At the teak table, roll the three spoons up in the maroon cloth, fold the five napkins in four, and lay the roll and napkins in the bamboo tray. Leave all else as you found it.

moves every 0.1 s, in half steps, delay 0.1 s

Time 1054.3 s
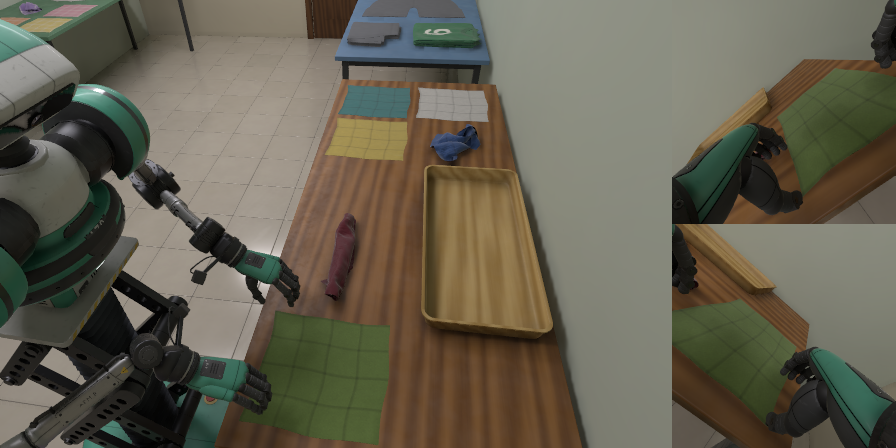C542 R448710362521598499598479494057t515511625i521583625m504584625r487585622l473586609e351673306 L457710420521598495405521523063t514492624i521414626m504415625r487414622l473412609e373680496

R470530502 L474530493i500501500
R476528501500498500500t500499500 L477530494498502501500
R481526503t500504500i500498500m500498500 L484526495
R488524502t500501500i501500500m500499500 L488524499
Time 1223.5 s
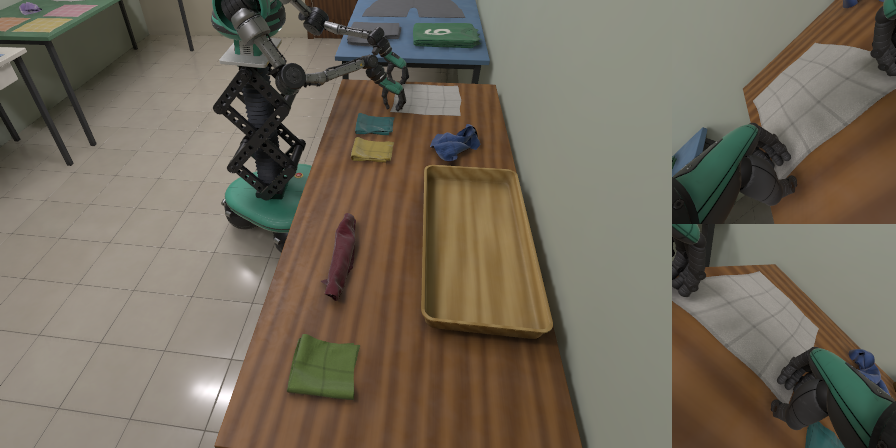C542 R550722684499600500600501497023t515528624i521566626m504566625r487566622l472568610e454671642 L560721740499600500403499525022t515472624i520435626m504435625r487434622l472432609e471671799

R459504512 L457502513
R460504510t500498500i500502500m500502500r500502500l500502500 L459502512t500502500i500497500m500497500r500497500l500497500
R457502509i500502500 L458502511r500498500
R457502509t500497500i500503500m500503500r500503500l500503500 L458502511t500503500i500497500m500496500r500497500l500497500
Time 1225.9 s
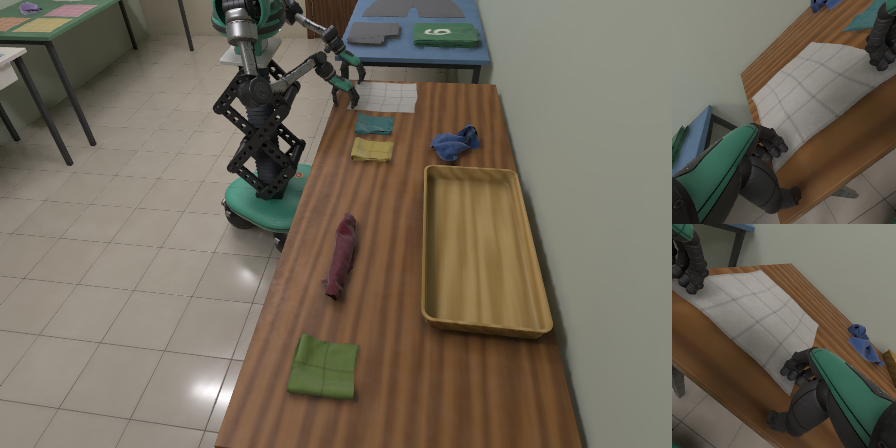C542 R501722693499600500600501496055t515513625i521583625m504583625r487581622l472583610e423677628 L510722750499600500403499524054t515487624i521418625m504419625r487419622l472417610e440667827

R473500505r500502500 L473502505
R479500504t500497500i500502500m500503500r500503500l500503500 L479502504t500503500i500498500m500497500r500497500l500497500
R488502502m500501501 L488502502
R493502499i500501500 L491502500m500498501
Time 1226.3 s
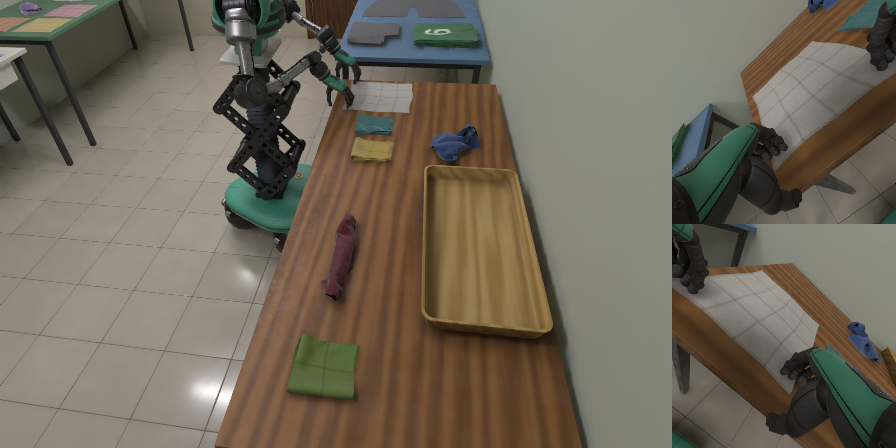C542 R496722694499600500600501496059t515510625i521584626m504585625r487584622l472586610e419676627 L505722751499600500403499524060t515490624i521416625m504415625r487416622l472413610e437666830

Rm500499500
Rm500498500
L500502500i500501500m501501500
hold
Rm500498500 Lm501502500
R500498500i500499500 L500500500
R500496500 L500496500
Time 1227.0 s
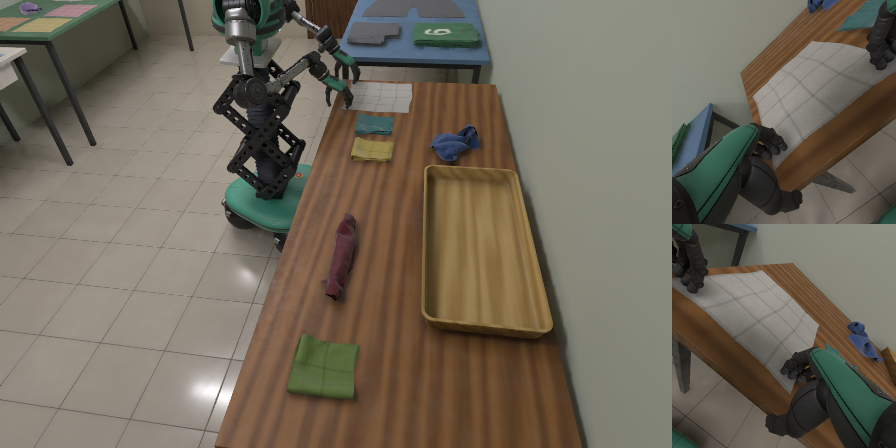C542 R495722694499600500600501496060t515509625i521585626m504585625r487585622l473587610e419676627 L504722751499600500403499524061t515491624i521415625m504414625r487415622l472413610e436665830

R500494500m501498500 L502494499m500502500
R500494500t500499500i500501500m500501500r500501500l500501500 L502494499t500502500i500499500m499500500r500498500l501499500
R500498500499500494500 L500498500499500494500m499499500
R498502501500500487500i500502500m500503500r500502500 L500502500497500486500t500502500i500498500m500497500r500498500l500498500
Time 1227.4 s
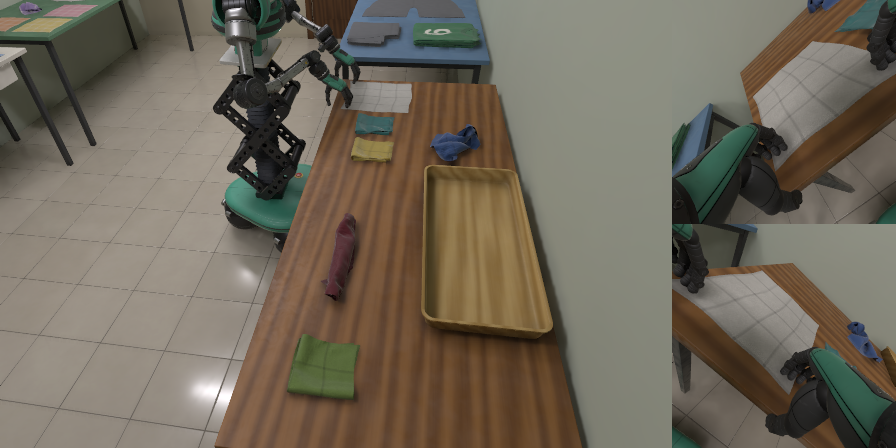C542 R495721694499600500600501496059t515509625i521584626m504583625r487585622l472587610e419676627 L505721751498600500403498524060t515491624i521416625m505416625r487415622l472412610e437665830

R496506502500500478500 L498506501495500478500t500502500i500498500m500497500r500498500e476490510
R497506504500500473500t500498500l500501500 L499508503493500474500i500498500l500498499
R498508501498500474500m500501500 L499508503494500476500t500503500i500497500m500498500r500498500
R496510502499500480500 L498510501494500480500l500497499
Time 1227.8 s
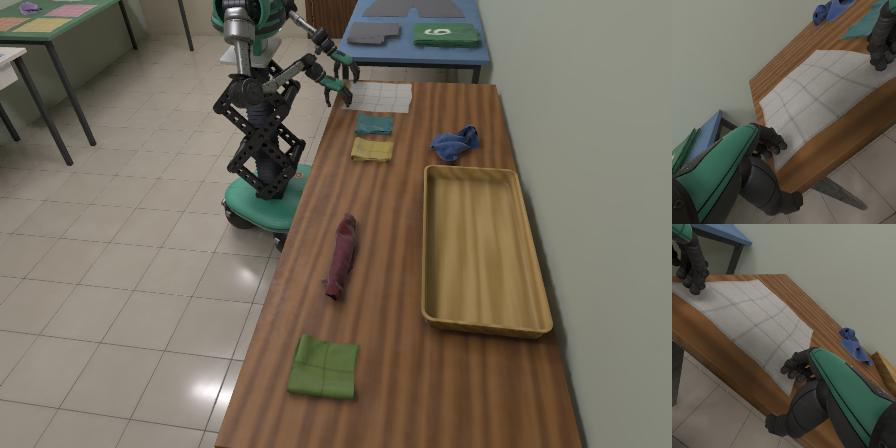C542 R495722694512599500599488496062t515508625i521586626m504586625r487586622l472588610e415675626 L505722751511599497404512524065t515493624i521413625m504413625r487412622l472412610e433664832

R498510501 L500508500
R500508500 L500508500m500499500
R500506500 L500506500
R500504500 L500506500
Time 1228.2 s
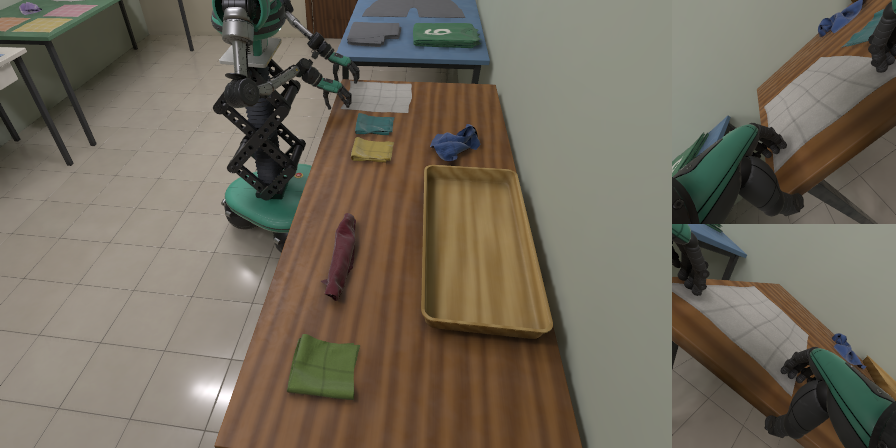C542 R495724694520598499598479496064t515507625i521586626m504586625r487587622l472588610e412675626 L505723751520598495405521524069t514495624i521411625m504412625r487411622l473410609e429664832

hold
R500502500
hold
hold
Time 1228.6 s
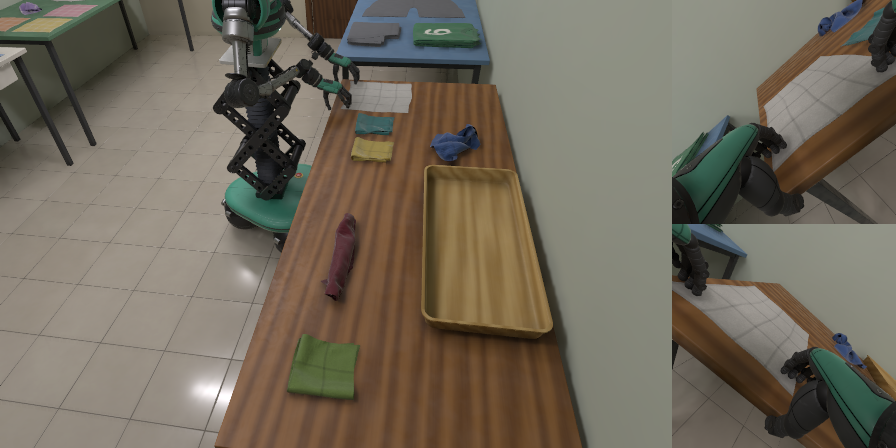C542 R495724694521598499598479496064t515507625i521586626m504587625r487587622l472588610e412676626 L505724751520598495405521524070t514495624i521411625m504411625r487411622l473410609e429664832

R498502501501500497500t501501500r500496500l500497500 L497500499499500498500t501497500i500501500m500501500r500504500l500504500
R495502503500500496500t501508500i500497500m500498500r500495500l500495500 L494502501500500496500t501491500i500504500m500502500r500506500l500505500
R494500501500500496500t500504500m500496500r500497500l500499499 L494502501499500494500t500496500m500504500r500503500l500502500
R492500502500500496500t500505500m500497500r500497500l499499498 L494500501t500494500i500504500m500503500r500504500l499501499
R494500501500500496500t500501500l499506498 L494500501498500496500t500499500r500501500l499495498
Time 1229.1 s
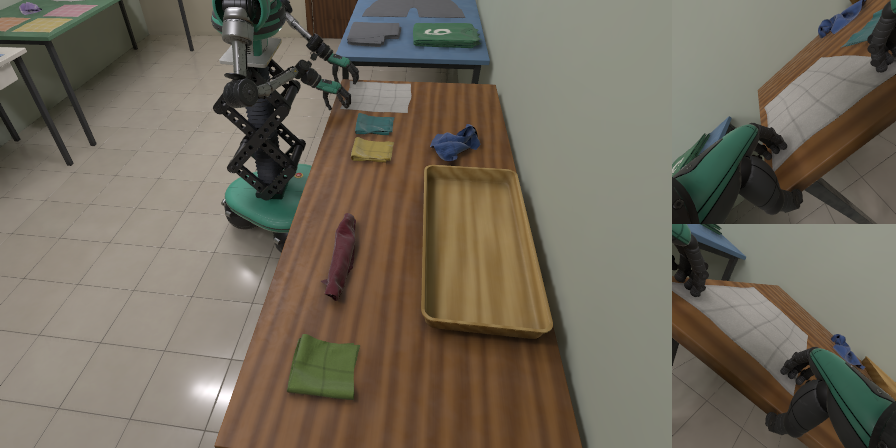C542 R495724694523597499597477496058t515512625i521584626m504586625r487582622l473581611e410676626 L505724751523597494406523524062t515490624i521414625m504412625r487416622l474417611e427664832

R495500503500500496500t500503500i500495500m500495500r500497500l499503498 L493500499498500496500t500497500i500505500m500505500r500504500l499497498
R494500501500500496500l500499499 L493500499499500494500m500505500l499496498
R494500501500500496500t500504500i500495500m500495500r500496500 L493500499499500494500t500496500i500505500m500505500r500504500l499500498
R494500501499500494500t500500499i500499500m500499500l500495500 L494500501499500494500t500497500m500505500l499502498
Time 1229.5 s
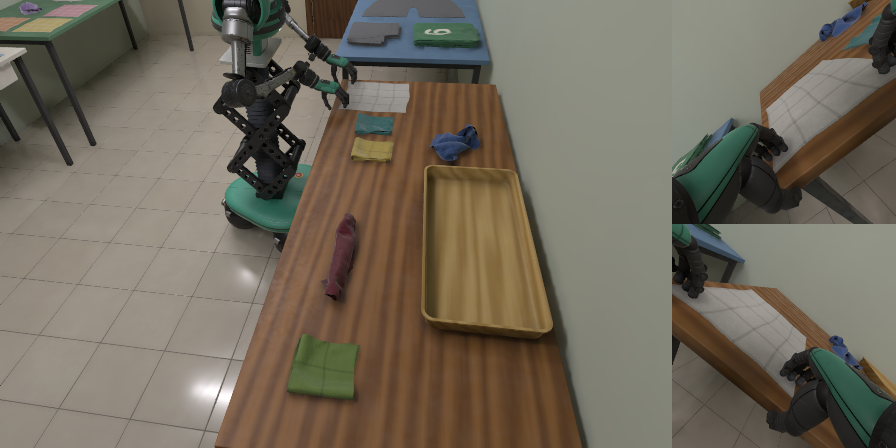C542 R494724695526597499596474496051t515514625i521580626m504581625r487580622l472585609e409675626 L503724751525596493406526524055t515487624i521419625m504417625r487419622l473417611e425664832

R494500501499500494500t500506499i500496499m500498500r500495500l500494500 L494500501497500495500t500495500i500503500m500501500r500505500l499506498
R494502501499500494500t500501500i500497500m500498500r500498500l500498500 L494500501497500495500t500499500m500502500r500502500l500497499
R494500501501500493500t500504500i500495500m500495500r500496500l500495500 L494500501499500494500t500496500i500505500m500505500r500504500l500501500
R494500501501500493500t500503500m500495500l500497500 L494500501499500494500m500505500l500503500
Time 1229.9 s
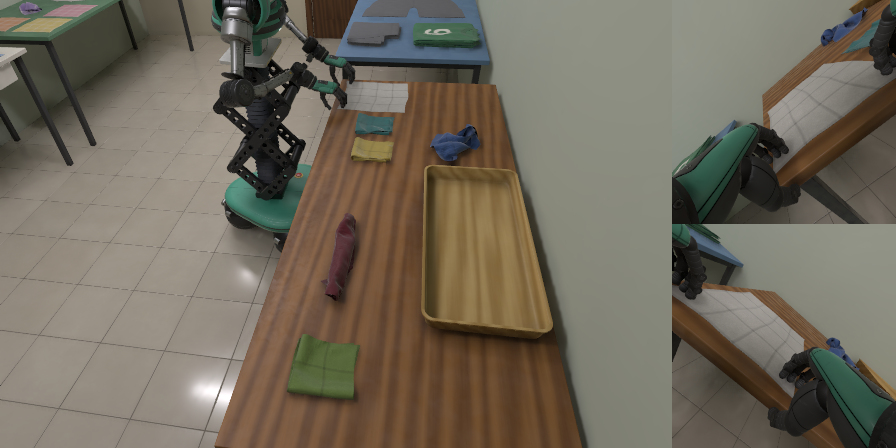C542 R492724695530595499595470497044t515518624i521576625m504579625r487575622l473578609e407675626 L502724751529595492408530523047t515483624i521422625m504420625r487423622l472421609e422663832

R494500501t500504500i500495500m500495500r500496500l500495500 L493500499499500494500t500496500i500505500m500505500r500504500l500505500
R494500501500500496500t500503500m500495500 L493500499499500494500t500499500i500501500m500501500r500504500l500506500
R494500501499500494500t500501500i500498500m500499500r500496500l500495500 L494500501499500494500t500494499i500503499m500502499r500505500l500506500
R494500501499500494500t500509499i500495499m500498500r500495500l500495500 L494500501t500499500i500502500m500502500r500502500l500502500
